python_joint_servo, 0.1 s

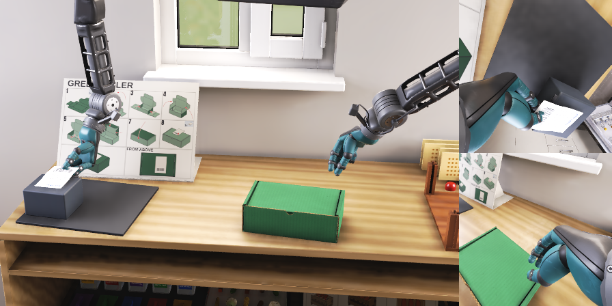R joints -31 65 -67 119 125 24 -73, -13 -154 155, -32 31 -90, 88 45 -15, 12, tips 15 34 124, 24 60 125, 6 61 125, -10 40 66. L joints -5 70 -83 77 62 -45 8, -118 577 93, -92 32 -21, -20 7 98, 0, tips 15 -40 123, 24 -49 125, 6 -50 124, -10 -40 63. Torso joints 695. Base. Camera -1631 -410 867, 88 30 -38, 32 -95 1
right.servo_j([-0.550, 1.134, -1.174, 2.077, 2.177, 0.418, -1.278])
right.gripper.move(0.012)
right.move_thumb(0.015, 0.034, 0.124)
right.move_index(0.024, 0.060, 0.125)
right.move_middle(0.006, 0.061, 0.125)
right.move_ring(-0.010, 0.040, 0.066)
left.servo_j([-0.081, 1.227, -1.448, 1.342, 1.091, -0.788, 0.140])
left.gripper.move(0.000)
left.move_thumb(0.015, -0.040, 0.123)
left.move_index(0.024, -0.049, 0.125)
left.move_middle(0.006, -0.050, 0.124)
left.move_ring(-0.010, -0.040, 0.063)
torso.move(0.695)
base.move(0.000, 0.000, 0.000)

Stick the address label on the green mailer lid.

right.servo_j([-0.556, 1.136, -1.171, 2.075, 2.163, 0.416, -1.267])
right.move_thumb(0.015, 0.033, 0.124)
left.servo_j([-0.087, 1.297, -1.446, 1.439, 1.074, -0.799, 0.173])
left.move_thumb(0.020, -0.075, 0.104)
left.move_index(0.017, -0.029, 0.115)
left.move_middle(0.004, -0.036, 0.115)
left.move_ring(-0.010, -0.040, 0.061)
